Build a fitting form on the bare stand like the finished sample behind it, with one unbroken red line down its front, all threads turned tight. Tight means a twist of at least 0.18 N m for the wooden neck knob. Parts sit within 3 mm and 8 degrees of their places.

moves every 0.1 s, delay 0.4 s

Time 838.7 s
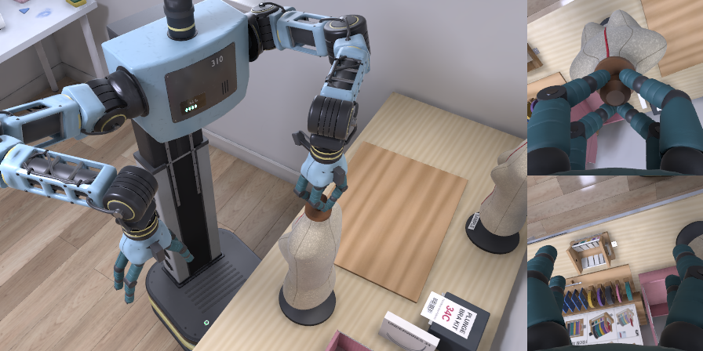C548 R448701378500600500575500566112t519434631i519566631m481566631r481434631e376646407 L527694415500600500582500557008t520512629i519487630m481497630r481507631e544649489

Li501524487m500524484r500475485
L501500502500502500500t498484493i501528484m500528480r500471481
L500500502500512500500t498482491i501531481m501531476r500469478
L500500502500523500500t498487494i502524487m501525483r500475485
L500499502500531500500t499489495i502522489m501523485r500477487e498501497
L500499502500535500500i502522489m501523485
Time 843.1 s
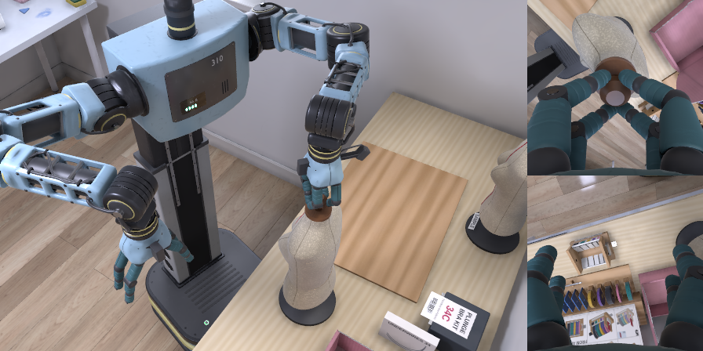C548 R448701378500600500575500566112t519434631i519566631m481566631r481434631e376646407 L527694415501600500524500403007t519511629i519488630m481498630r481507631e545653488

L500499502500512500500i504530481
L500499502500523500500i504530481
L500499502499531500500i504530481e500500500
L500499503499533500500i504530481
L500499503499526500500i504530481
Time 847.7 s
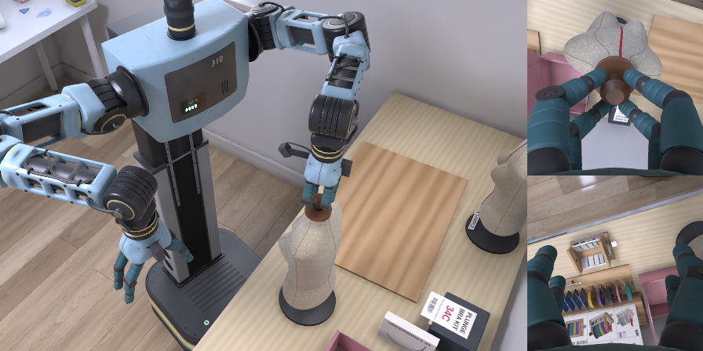C548 R448701378500600500575500566112t519434631i519566631m481566631r481434631e376646407 L527693415500600501536499593016t519516631i519484632m481489632r481511632e543647489

L499499501500526500500t500483492i500527486
L500499501500531500500e498501498
L500499501500535500500t499483492i500529484m500525484r500474483
L500499501500537500500t498482491i500532481m500527481r500471480
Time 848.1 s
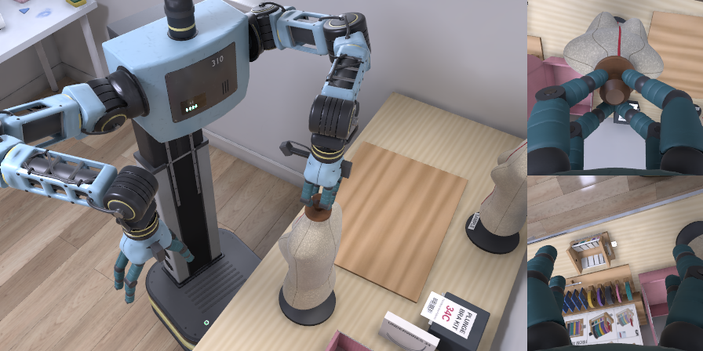C548 R448701378500600500575500566112t519434631i519566631m481566631r481434631e376646407 L528694415500600501545499589011t519514630i519486631m481494630r481506630e544648489

L499499501500538500500t498481490i500535478m500529479r500468477
L499499501500539500500i500534478m500528479
L499499501500540500500t497483490i500535478m500528479r500465476
L499498501500540500500t497485491r500464475e498501498
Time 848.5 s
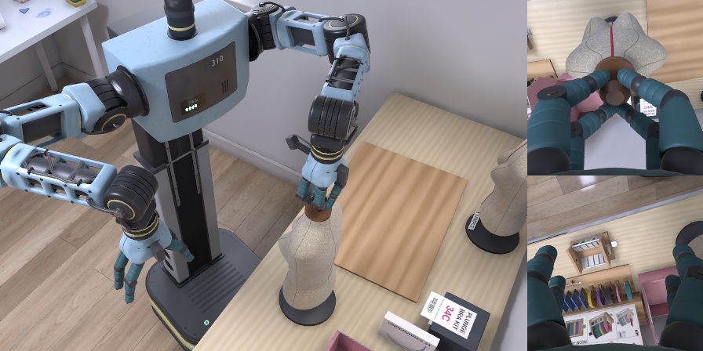C548 R448701378500600500575500566112t519434631i519566631m481566631r481434631e376646407 L527694415500600501571499570005t521509629i519487630m481497629r481507630e544648489

L499498502500538500500
L499497502500528500500t496486492m500523482r500460472
hold
hold
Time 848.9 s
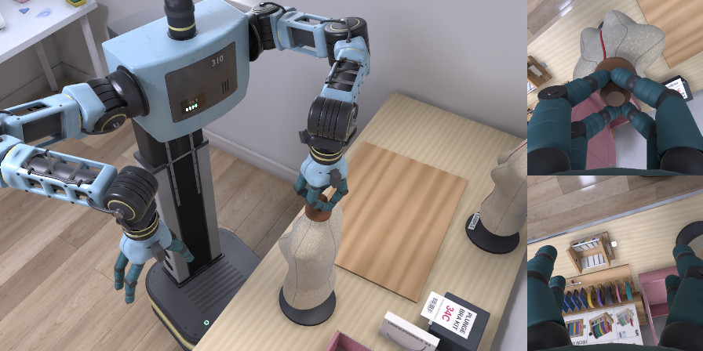C548 R448701378500600500575500566112t519434631i519566631m481566631r481434631e376646407 L527694414500600501593499536000t522503627i519489630m481503627r481510632e544650489

hold
hold
hold
hold
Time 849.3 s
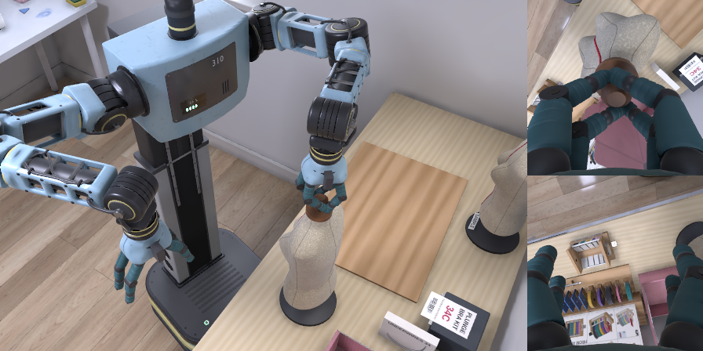C548 R448701378500600500575500566112t519434631i519566631m481566631r481434631e376646407 L527694414500600500600500509000t522500626i519489630m481505626r481512633e544650489

Li500535476m500523482r500458470
L500498502500499500500t497488492i500535477m500522483r500459471
L500498502500490500500t497494496i500526485m500513491r500468481
L500498503500480500500t497507501i500507496m500492501r500490493
L501498503500473500500t497518504i500492500m500477505r500506498
L501498503500470500500t497519504i500489500m500475505r500508498
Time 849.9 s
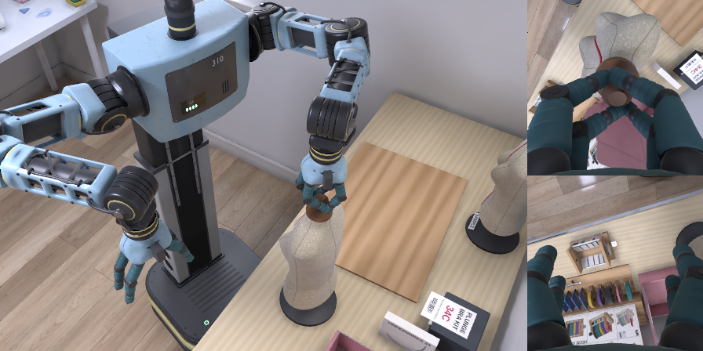C548 R448701378500600500575500566112t519434631i519566631m481566631r481434631e376646407 L527694414501600500600499508000t522500626i519490630m481505626r481512633e544650489

L500497504500471500500t497521505i500488501m500472506e498496500
L499499504500473500500t497515503m500476504r500505500e498496501
L500499503500475500500t498504501i500498500m500491501
L500499502500476500500t499497500m500501500
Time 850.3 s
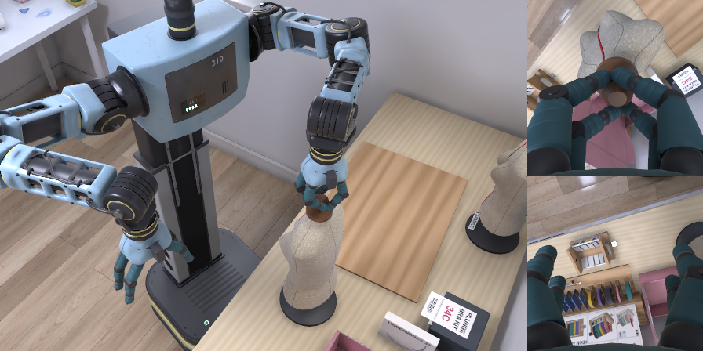C548 R448701378500600500575500566112t519434631i519566631m481566631r481434631e376646407 L527694414500600500596500528004t522507627i519487630m481500626r481514631e544650489

L500500502500478500500m500505500
L500500502500480500500i500501500
L500500503500486500500
hold
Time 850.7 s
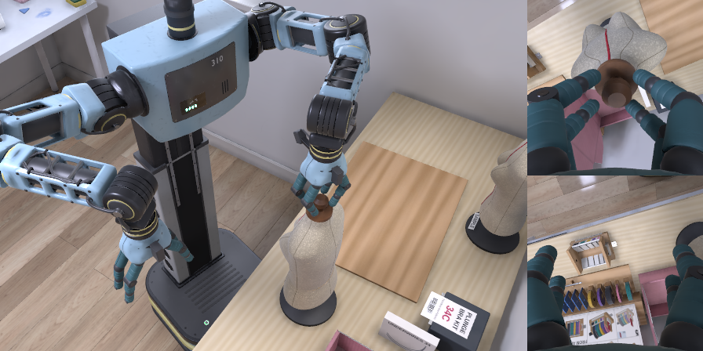C548 R448701379500600500575500566112t519434631i519566631m481566631r481434631e376646407 L527693415500600500584500555030t518525632i519478631m481474631r481519631e544649489

Lt500499500m500501500
hold
hold
hold
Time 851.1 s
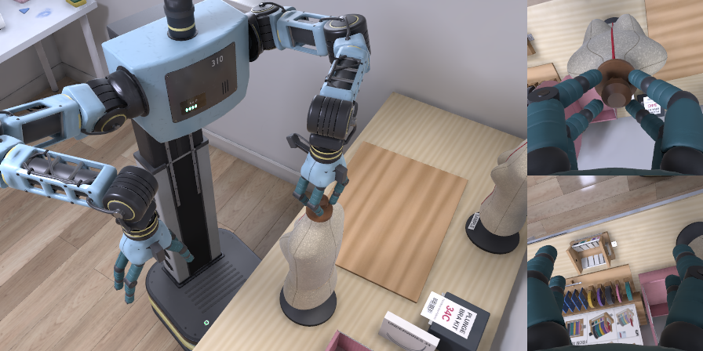C548 R448701378500600500575500566112t519434631i519566631m481566631r481434631e376646407 L527694415500600500571499571025t518521631i519479631m481479631r481520631e544648489

hold
L500499503
L501499504
hold
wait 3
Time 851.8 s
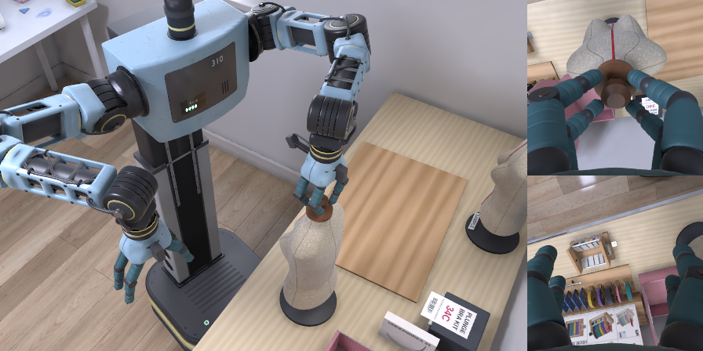C548 R448701378500600500575500566112t519434631i519566631m481566631r481434631e376646407 L527694415500600501570499572024t518520631i519480631m481480631r481520631e544648489

L500500501500498500500
L501500500500496500500
hold
hold
hold
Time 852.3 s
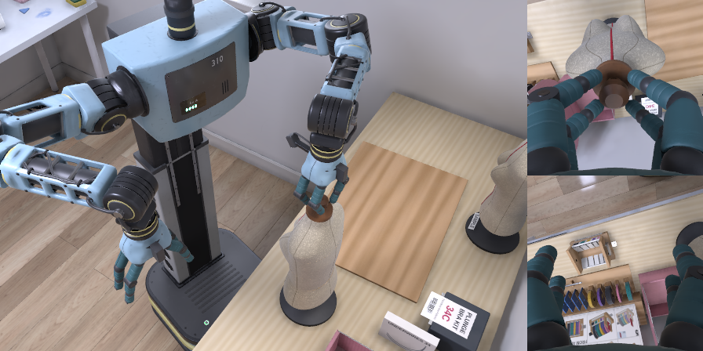C548 R448701378500600500575500566112t519434631i519566631m481566631r481434631e376646407 L527694415500600500570499572024t518520631i519480631m481480631r481520631e544648490

hold
Lt500488500i500506502m500507501r500493501
hold
Li500507501m500508501r500492501
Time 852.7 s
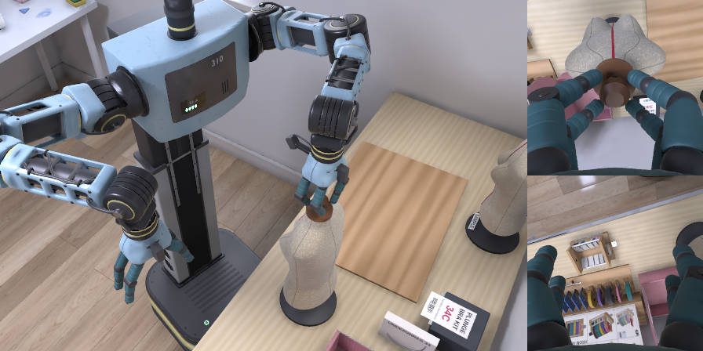C548 R448701378500600500575500566112t519434631i519566631m481566631r481434631e376646407 L528694415500600501567499574024t518520631i519480631m481480631r481520631e544648489

Lt500494499i500509499m500508499r500492499
Lt501492498m500511498r500492499
Lt501491496i500509498m500512497r500489497
L500500501t500490496i500512497r500488496
Lt499491495i500513496m500510497r500486494
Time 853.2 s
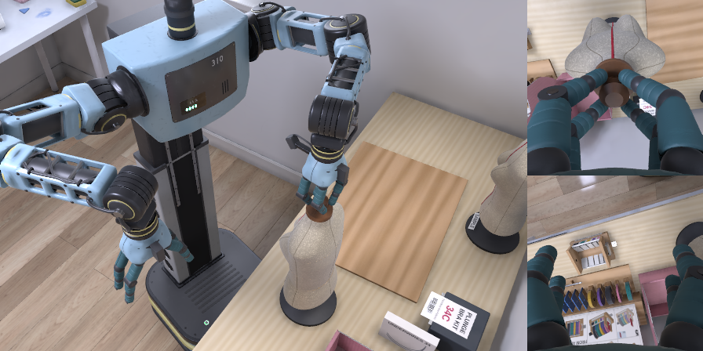C548 R448701378500600500575500566112t519434631i519566631m481566631r481434631e376646407 L528694415500600501567499574009t518511632i519485632m481485633r481513632e544648489

Lt498493496i500514495r500485494
Lt497494497i500514494
hold
hold
L500500501500508501500t499502501i500502498
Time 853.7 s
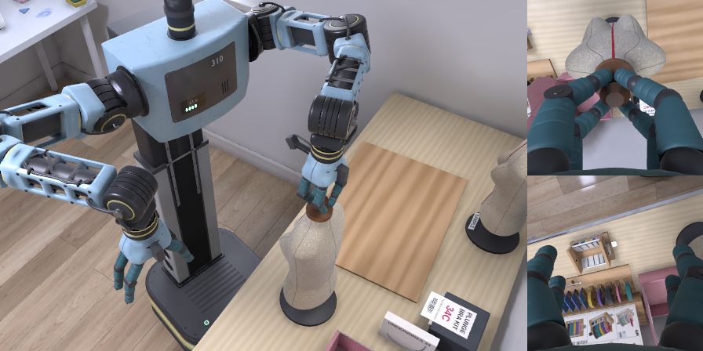C548 R448701378500600500575500566112t519434631i519566631m481566631r481434631e376646407 L528694415500600501567499574000t520506630i519490632m481488633r481511632e544648489

L500500501500516501500t499504502i500503497
L501500501500522500500t498505502i500504497
L500500502500525500500t497505502i500507496e499500499
L500499502500527500500i500511495m500507497r500488495
L500499503500526500500t497499498i500514494m501505498r501493497
L500499503500519500500
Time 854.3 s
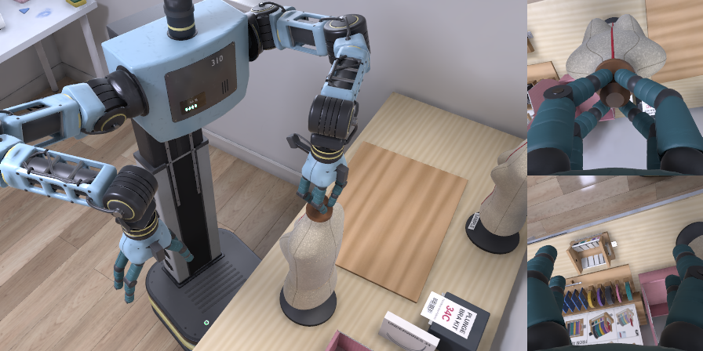C548 R448701378500600500575500566112t519434631i519566631m481566631r481434631e376646407 L527694415500600500570500572001t519507631i519489632m481488633r481511633e544649489

hold
hold
Lt502490498i500508499r500494497
Lt503484497i500509499m500501500r500495498
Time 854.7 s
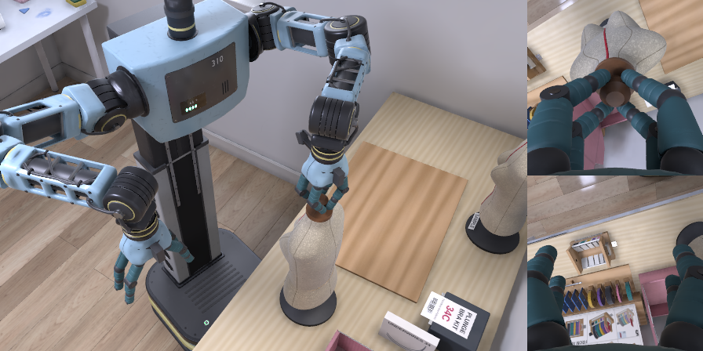C548 R448701378500600500575500566112t519434631i519566631m481566631r481434631e376646407 L528694414500600501588500548010t518514633i519488632m481492632r481509632e544649489

Lt504483496i500509499r500496498
L499499503500502500500t502481494i500511497m500502499r500497499
L498499503500510500500t499484492i500513496r500498499
L499499503499519500500t495491494
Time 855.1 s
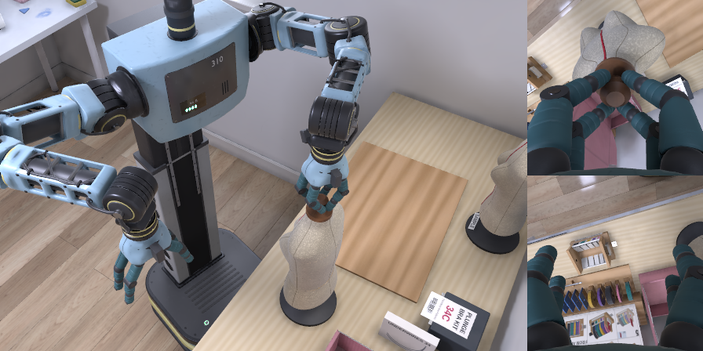C548 R448701378500600500575500566112t519434631i519566631m481566631r481434631e376646407 L528694414500600501592499540010t518513632i519488632m481493631r481509632e544649489

L499499503499527500500
L499499503499530500500t495514503
L499499503500532500500t493518504m500499500e498501498
L500498503500531500500t493519505m500497501r500495498
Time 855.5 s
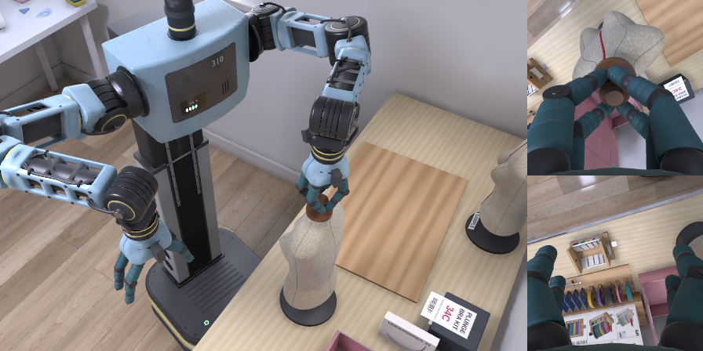C548 R448701378500600500575500566112t519434631i519566631m481566631r481434631e376646407 L528694414500600501593499537000t522499629i519487634m481493632r481509632e544649489

L502499502500523500500t492522505i500509497r500490496
Lt492524505m498499500r498487495
Lt491525506m497501500r497484495
L501501499500503500500
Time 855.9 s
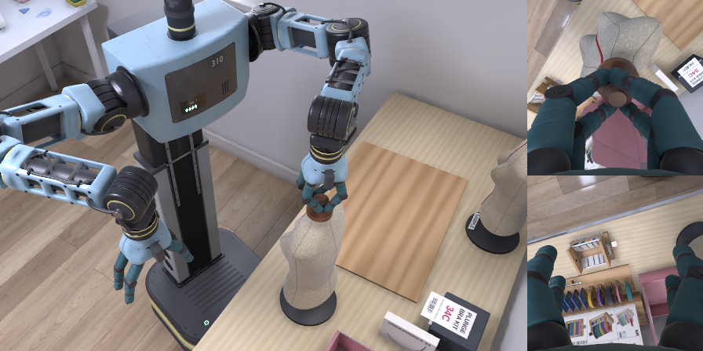C548 R447701378500600500575500566112t519434631i519566631m481566631r481434631e376646407 L527694415500600500600500508000t521502628i519490633m481495631r481514633e545650489

Lt492519504r500480494
Lt492514502
hold
Lt495511503r500483496
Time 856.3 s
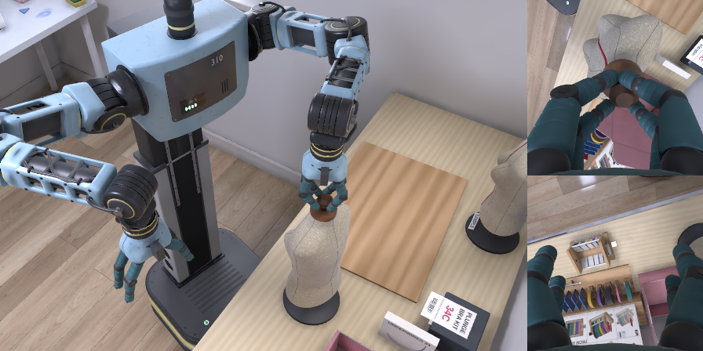C548 R448701379500600500575500566112t519434631i519566631m481566631r481434631e376646406 L528693416501600500599499489000t518512631i519497631m481493631r481522635e544650489

L500502499t499503501r500494499
Lt500501500i500499500m500499500r500501500
L502501500499499501500t500504499i500496500m500496500r500504499
L503501500499498501500t499506500i500494500m500494500r500506499
L505500501500497501500t499517499i500477501m500482500r500511497
L506497501500497500500t499529499i500467501m500472500r500520495
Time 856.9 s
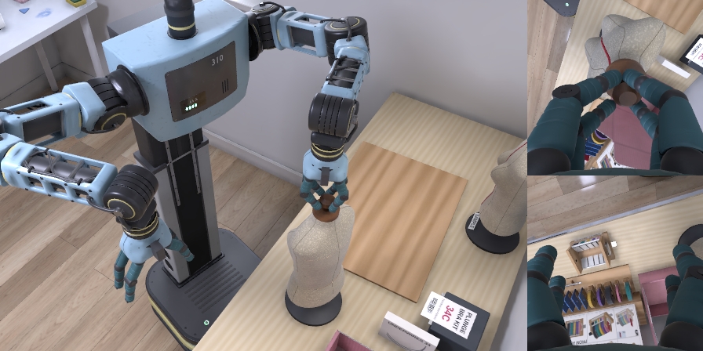C548 R448701379500600500575500566112t519434631i519566631m481566631r481434631e376646406 L528693415501600501599499488000t518515633i519499630m481493631r481524635e544650489

L506490501t499542496i500460501m500464500r500524496
L503481502t500528497m500473499r500515498
L499472504t500509499r500507499
L496467509t501496501r500501500
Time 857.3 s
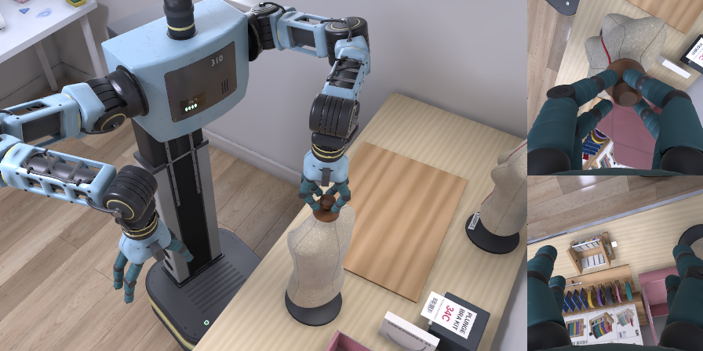C548 R447701378500600500575500566112t519434631i519566631m481566631r481434631e376646407 L528693415500600500599500489010t519518632i519492630m481487632r481530634e544650489

L492470520r500499500
L487478533t500496501e514487520
L484486544e522489529
L481492551e524492532
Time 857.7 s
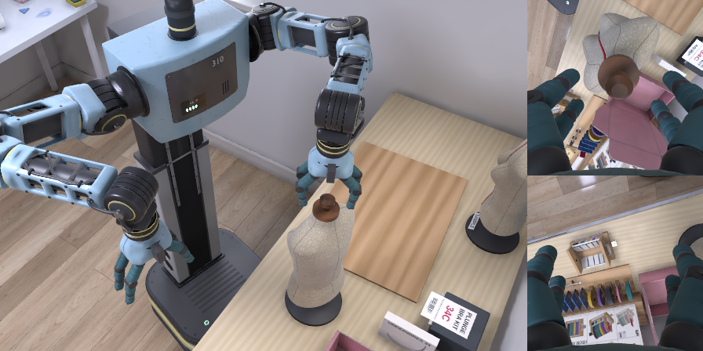C548 R448701378500600500575500566112t519434631i519566631m481566631r481434631e376646407 L530689415500600501600500491084t518555629i519455632m481455632r481549631e544648489

L480495554e523494532
L479497553
L480497549
L483498543
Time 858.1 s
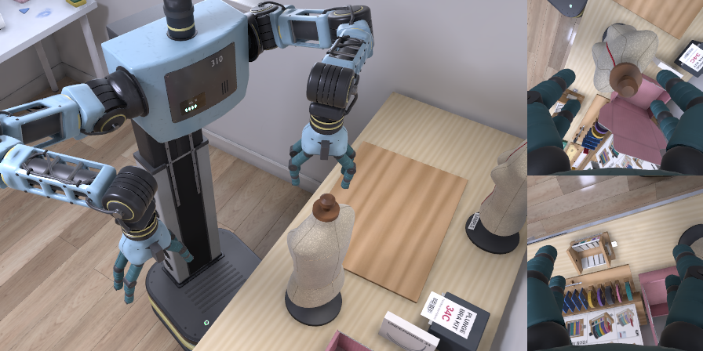C548 R448701378500600500575500566112t519434631i519566631m481566631r481434631e376646407 L526681422501600500600499491080t519549631i519452631m481452631r481549631e547644494

L487498534
L491499525
L494500516
hold
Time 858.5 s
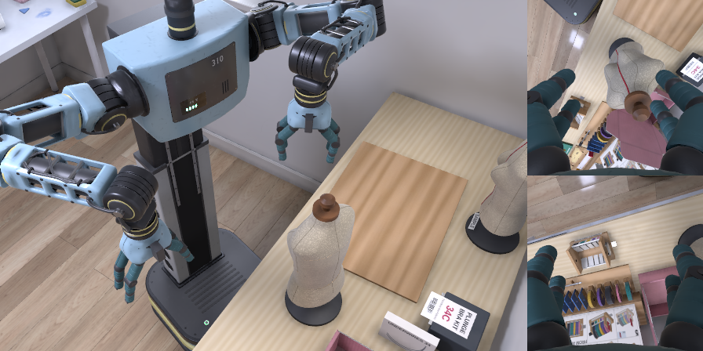C548 R448701379500600500575500566112t519434631i519566631m481566631r481434631e376646407 L520680438501600499600499491080t518548631i519452631m481452631r481548631e554642505

hold
hold
hold
hold
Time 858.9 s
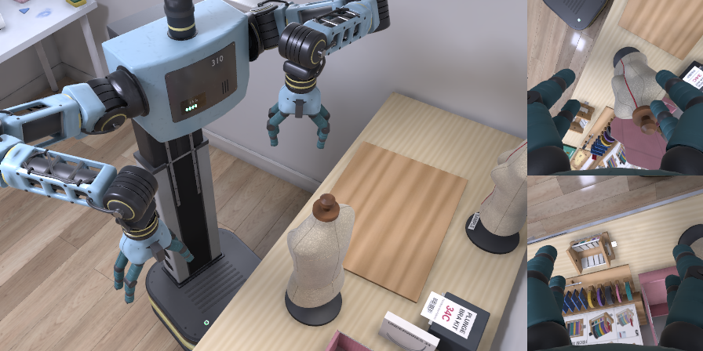C548 R448701378500600500575500566112t519434631i519566631m481566631r481434631e376646407 L517679447501600500600499491080t518548631i519452631m481452631r481548631e557642509

hold
hold
hold
hold
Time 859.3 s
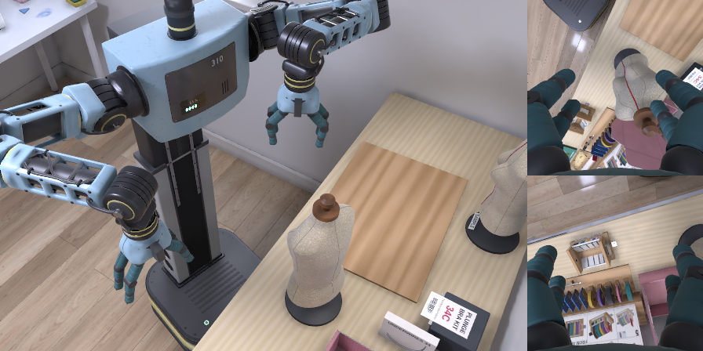C548 R448701378500600500575500566112t519434631i519566631m481566631r481434631e376646407 L516679447501600500600499491080t518548631i519452631m481452631r481548631e557642510

hold
hold
hold
hold
